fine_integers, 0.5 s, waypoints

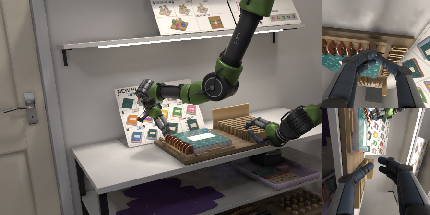R 268 139 902, 99 16 2, -4 18 98, 9, tips 0 -14 145, 12 12 147, -12 12 146. L 592 355 861, -7 -40 -91, 100 -7 -5, 0, tips 0 8 143, 12 -8 146, -12 -7 146. Base. Camera -792 1000 1295, 89 -41 -21, -43 -90 -8
26818,13891,90187,9769,13790,11985,915,0,-1400,14528,1152,1235,14685,-1151,1215,14628,59221,35498,86096,20733,19615,-4834,0,0,754,14325,1151,-754,14586,-1152,-686,14552,0,0,0

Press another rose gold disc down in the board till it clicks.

26829,13891,90175,9766,13795,11980,950,0,-1394,14523,1152,1225,14689,-1151,1180,14638,52738,36064,86805,20576,19592,-4591,381,0,1117,14545,1151,-959,14685,-1152,-1000,14655,-2,13,-1
